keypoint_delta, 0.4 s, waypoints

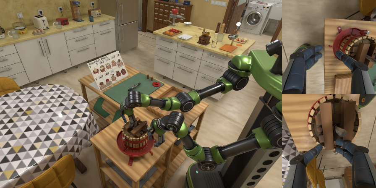R -61 837 803, 5 100 -3, 74 -6 -67, 33, tips 0 -26 145, 12 25 146, -12 24 146. L 90 811 646, -15 99 4, -70 -13 71, 34, tips 0 26 145, 12 -25 147, -12 -25 147. Base. Camera 1844, 1 60 80, 100 -2 0

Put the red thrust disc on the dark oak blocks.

R554423544463492495452504497t500500500i500500500m500500500 L557564578517501513481498499t500500500i500500500m500500500 B500500500
